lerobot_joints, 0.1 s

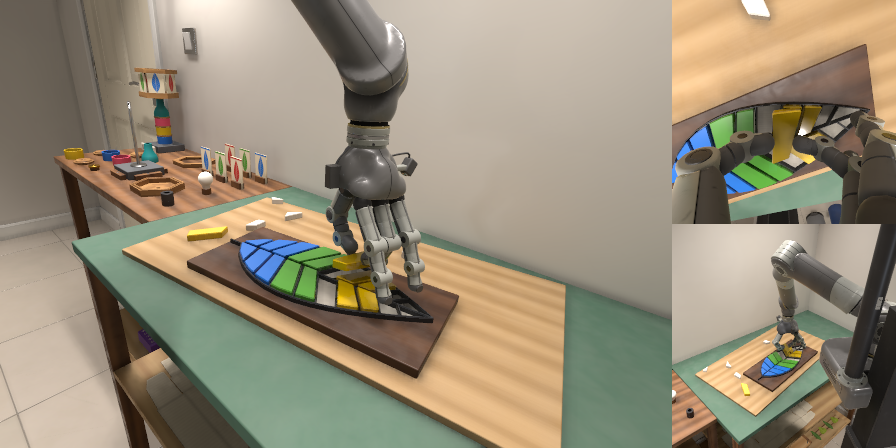R joints -54 65 -42 102 51 47 38, 559 178 74, 1 -4 -100, 26 -96 4, 21, tips 0 -24 158, 30 95 176, 0 21 161, -30 98 175. Torso joints 890. Base. Camera 356 -275 339, 31 87 -39, 95 -31 6
{"j1.pos": -53.6, "j2.pos": 64.8, "j3.pos": -42.0, "j4.pos": 102.4, "j5.pos": 50.8, "j6.pos": 46.9, "j7.pos": 38.4, "grip.pos": 14, "thumb_x.pos": 0.0, "thumb_y.pos": -23.8, "thumb_z.pos": 158.5, "index_x.pos": 30.3, "index_y.pos": 95.1, "index_z.pos": 176.0, "middle_x.pos": 0.0, "middle_y.pos": 20.6, "middle_z.pos": 160.6, "ring_x.pos": -30.3, "ring_y.pos": 97.7, "ring_z.pos": 175.5, "t1.pos": 889.7, "forward.pos": 0.0, "left.pos": 0.0, "turn_left.pos": 0.0}

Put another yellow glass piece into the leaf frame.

{"j1.pos": -55.9, "j2.pos": 65.6, "j3.pos": -41.7, "j4.pos": 102.0, "j5.pos": 51.5, "j6.pos": 46.7, "j7.pos": 41.7, "grip.pos": 4, "thumb_x.pos": 0.0, "thumb_y.pos": -10.9, "thumb_z.pos": 151.5, "index_x.pos": 30.3, "index_y.pos": 95.0, "index_z.pos": 176.0, "middle_x.pos": 0.0, "middle_y.pos": 1.0, "middle_z.pos": 150.1, "ring_x.pos": -30.3, "ring_y.pos": 97.8, "ring_z.pos": 175.4, "t1.pos": 889.8, "forward.pos": 0.0, "left.pos": 0.0, "turn_left.pos": 0.0}
